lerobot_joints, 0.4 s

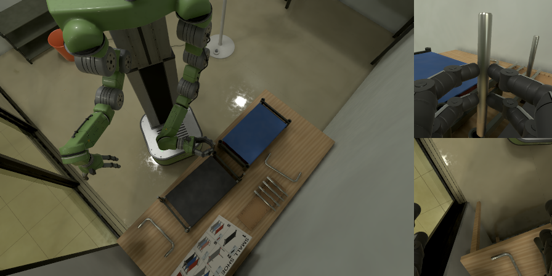R joints 33 -39 96 59 111 158 -12, 370 -388 239, 0 0 -100, 0 100 0, 126, tips 18 -74 147, 18 74 147, -18 74 147, -18 -74 147. L joints -49 -5 26 53 -32 -138 -109, 446 139 146, 51 86 0, 86 -51 2, 6, tips 18 11 146, 18 -11 145, -18 -11 145, -18 11 145. Torso joints 712. Base. Camera 767 -64 1303, -31 16 -94, 39 92 3
{"right_j1.pos": 33.2, "right_j2.pos": -38.6, "right_j3.pos": 96.3, "right_j4.pos": 58.8, "right_j5.pos": 111.0, "right_j6.pos": 158.2, "right_j7.pos": -12.2, "right_grip.pos": 100, "right_thumb_x.pos": 18.4, "right_thumb_y.pos": -73.8, "right_thumb_z.pos": 146.7, "right_index_x.pos": 18.4, "right_index_y.pos": 73.7, "right_index_z.pos": 146.7, "right_middle_x.pos": -18.4, "right_middle_y.pos": 73.7, "right_middle_z.pos": 146.7, "right_ring_x.pos": -18.4, "right_ring_y.pos": -73.7, "right_ring_z.pos": 146.7, "left_j1.pos": -49.0, "left_j2.pos": -4.7, "left_j3.pos": 26.0, "left_j4.pos": 52.5, "left_j5.pos": -32.2, "left_j6.pos": -137.8, "left_j7.pos": -109.3, "left_grip.pos": 5, "left_thumb_x.pos": 18.3, "left_thumb_y.pos": 11.1, "left_thumb_z.pos": 145.6, "left_index_x.pos": 18.4, "left_index_y.pos": -11.0, "left_index_z.pos": 145.5, "left_middle_x.pos": -18.4, "left_middle_y.pos": -11.2, "left_middle_z.pos": 145.3, "left_ring_x.pos": -18.4, "left_ring_y.pos": 10.9, "left_ring_z.pos": 145.2, "t1.pos": 711.9, "forward.pos": 0.0, "left.pos": 0.0, "turn_left.pos": 0.0}

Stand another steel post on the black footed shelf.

{"right_j1.pos": 33.2, "right_j2.pos": -38.6, "right_j3.pos": 96.3, "right_j4.pos": 58.8, "right_j5.pos": 111.0, "right_j6.pos": 158.2, "right_j7.pos": -12.2, "right_grip.pos": 100, "right_thumb_x.pos": 18.4, "right_thumb_y.pos": -73.8, "right_thumb_z.pos": 146.7, "right_index_x.pos": 18.4, "right_index_y.pos": 73.6, "right_index_z.pos": 146.7, "right_middle_x.pos": -18.4, "right_middle_y.pos": 73.6, "right_middle_z.pos": 146.7, "right_ring_x.pos": -18.4, "right_ring_y.pos": -73.6, "right_ring_z.pos": 146.7, "left_j1.pos": -48.7, "left_j2.pos": -4.2, "left_j3.pos": 25.1, "left_j4.pos": 50.9, "left_j5.pos": -33.7, "left_j6.pos": -135.8, "left_j7.pos": -110.3, "left_grip.pos": 0, "left_thumb_x.pos": 18.3, "left_thumb_y.pos": -4.5, "left_thumb_z.pos": 137.9, "left_index_x.pos": 18.4, "left_index_y.pos": 12.9, "left_index_z.pos": 132.6, "left_middle_x.pos": -18.4, "left_middle_y.pos": 12.0, "left_middle_z.pos": 133.5, "left_ring_x.pos": -18.4, "left_ring_y.pos": -10.8, "left_ring_z.pos": 134.3, "t1.pos": 712.0, "forward.pos": 0.0, "left.pos": 0.1, "turn_left.pos": 0.0}
